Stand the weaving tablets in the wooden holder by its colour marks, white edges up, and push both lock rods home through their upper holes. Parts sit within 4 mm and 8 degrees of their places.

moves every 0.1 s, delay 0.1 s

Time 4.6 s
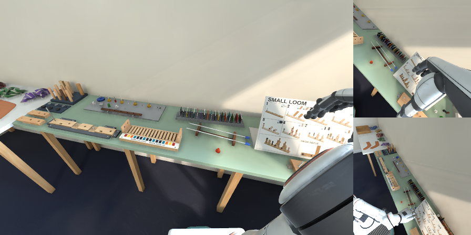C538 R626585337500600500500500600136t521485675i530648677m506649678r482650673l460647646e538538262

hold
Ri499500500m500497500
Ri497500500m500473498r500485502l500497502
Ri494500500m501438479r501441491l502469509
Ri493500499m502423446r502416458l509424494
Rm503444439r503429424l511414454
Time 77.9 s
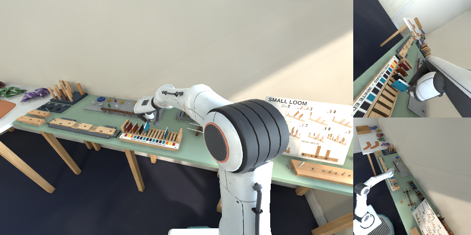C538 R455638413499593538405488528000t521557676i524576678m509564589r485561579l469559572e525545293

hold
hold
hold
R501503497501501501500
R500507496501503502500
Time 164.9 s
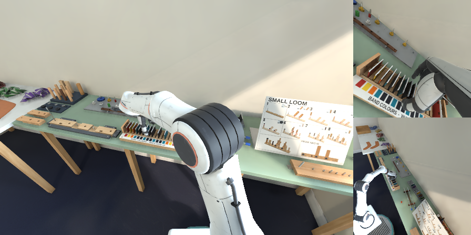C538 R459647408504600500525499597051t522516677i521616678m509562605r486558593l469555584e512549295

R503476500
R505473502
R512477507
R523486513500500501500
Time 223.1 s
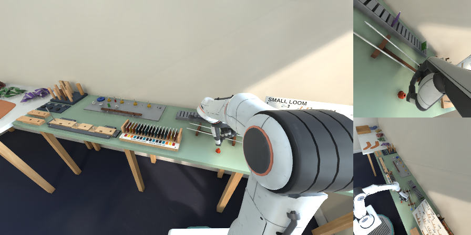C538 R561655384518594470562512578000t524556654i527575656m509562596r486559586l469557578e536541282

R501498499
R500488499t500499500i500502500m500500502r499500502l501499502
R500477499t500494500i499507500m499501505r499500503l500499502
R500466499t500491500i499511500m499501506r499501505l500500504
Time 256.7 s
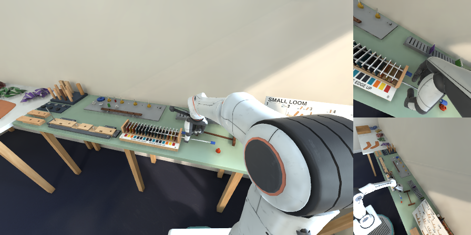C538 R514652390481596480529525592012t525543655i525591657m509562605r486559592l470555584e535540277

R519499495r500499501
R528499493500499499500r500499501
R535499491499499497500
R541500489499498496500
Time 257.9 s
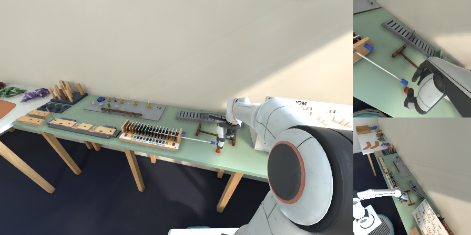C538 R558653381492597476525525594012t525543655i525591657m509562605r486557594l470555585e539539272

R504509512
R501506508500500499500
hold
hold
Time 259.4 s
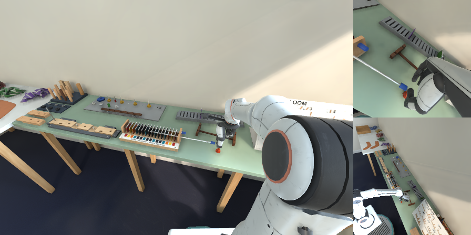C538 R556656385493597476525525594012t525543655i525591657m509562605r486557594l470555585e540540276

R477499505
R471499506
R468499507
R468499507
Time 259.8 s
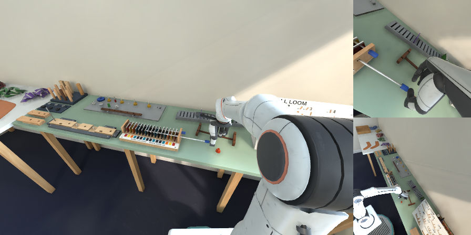C538 R545656388493597476525525594012t525543655i525591657m509562605r486557594l470555585e538540278

R469499507
R469499507
R468499508
R468499507
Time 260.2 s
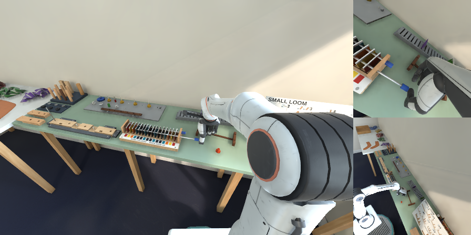C538 R531656391493597476525525594012t525543655i525591657m509562605r486557594l470555585e536541281

R470499507
R471499507
R478499505
R485500503
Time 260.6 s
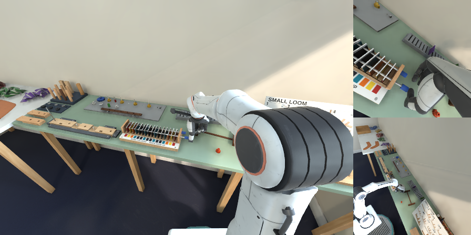C538 R517656395494597476525525594012t525543655i525591657m509562605r486557594l470555585e533542285

R490499502
R492499501
R496499500
R498499500t501500500
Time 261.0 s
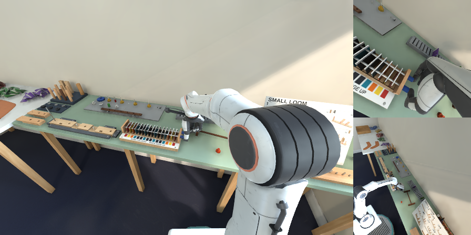C538 R514656396493597476525525594012t523543655i525591657m509562605r486557594l470555585e533542286

Rt502500500
Rt503500500
hold
Rt504500500
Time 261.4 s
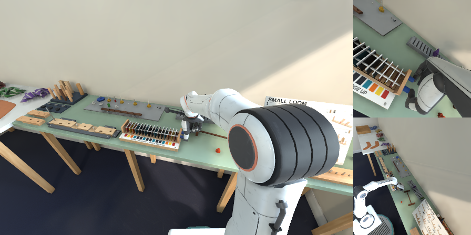C538 R513656396493597476525525594012t522543655i525591657m509562605r486557594l470555585e533542286

hold
Rt505500500
hold
Rt505500500
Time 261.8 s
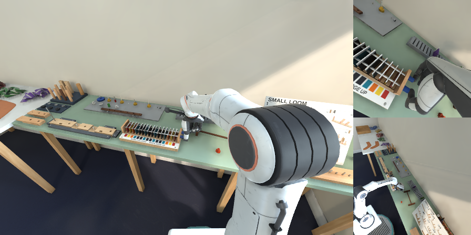C538 R513656396493597476525525594012t523543655i525591657m509562605r486557594l470555585e533542286

Rt506500500
hold
Ri500499500
R502499498501500499500t502505500i500494500
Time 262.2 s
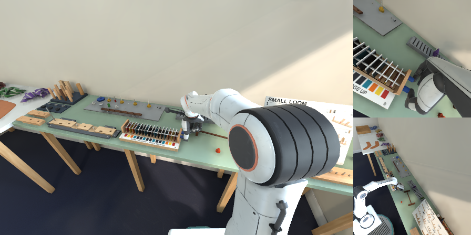C538 R514656396493597476524525594013t523542655i525591657m509562605r486557594l470555585e533542286

R506498496502500499500t501505500
R509497495506501498500
R509496495511501497500t500500499i501498498
R507496494511500497500t500503498i501495497m500500497r500500497l500501497
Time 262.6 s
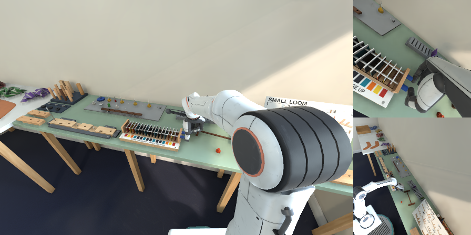C538 R516655395494598483525518595005t525547655i525586657m509561605r486557594l470555585e534540280

R504496495510500497500t500499500i500499500m500500501r500499500l501500500
R502498497506500498500t500499500i500499500m500500501r500499500l501500500
Rt500500501i500502501r500500502l500500501
R501500499
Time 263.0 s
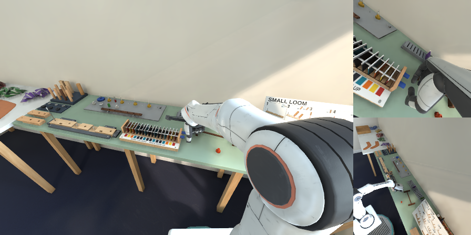C538 R518654394498600495525506597005t525547654i526584656m509561605r486556593l470555584e535539274

hold
hold
hold
hold
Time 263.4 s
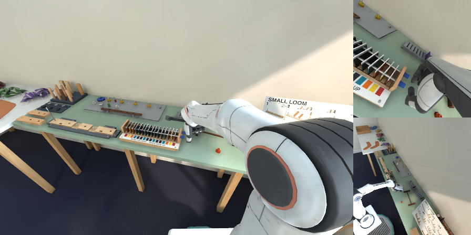C538 R518654394498600494526506596004t525548654i526585656m509561605r486557594l469556584e535539274

hold
hold
R503489499t500495500i499505500
R505479498t499489500i498511500
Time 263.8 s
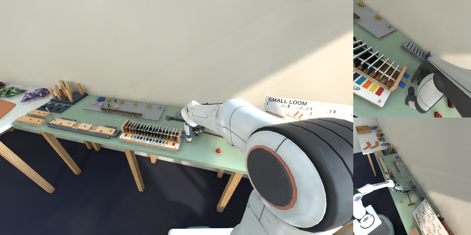C538 R518653394498600494526506596005t525547654i526586656m509561605r486557594l469556584e535539274

R505470495t499486502i498513500
R505467492
R503465488t499495500
R501468484t500499499
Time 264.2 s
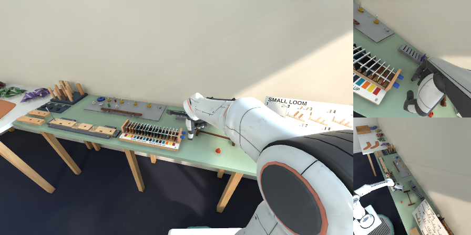C538 R520641392498600495526506596025t524534656i524599656m509561605r486557594l469556584e537538264

R499474484
R499480487
R499489493
R500497498
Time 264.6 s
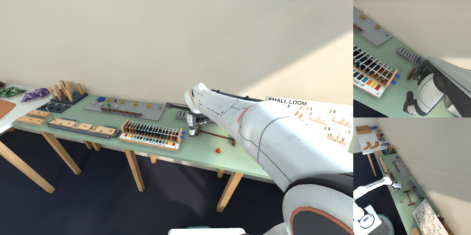C538 R520630386498600495526505596025t523534655i524599656m509561605r486557594l469556584e538538257

hold
hold
hold
hold
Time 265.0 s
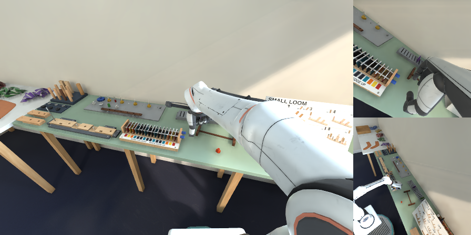C538 R520630386498600494526506597025t524534655i524599656m509561605r486557594l469556584e538538258

hold
hold
hold
hold
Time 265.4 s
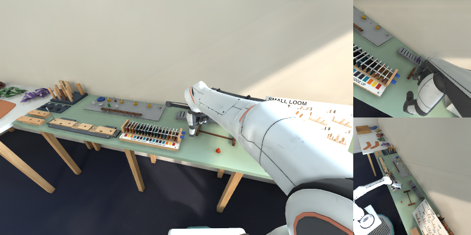C538 R520630386498600494526506596025t524534655i524599656m509561605r486557594l469556584e538538258

hold
hold
hold
hold
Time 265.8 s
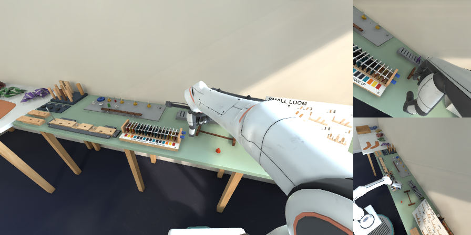C538 R520630386498600494526506596025t524534655i524599656m509561605r486557594l469556584e538538258

done
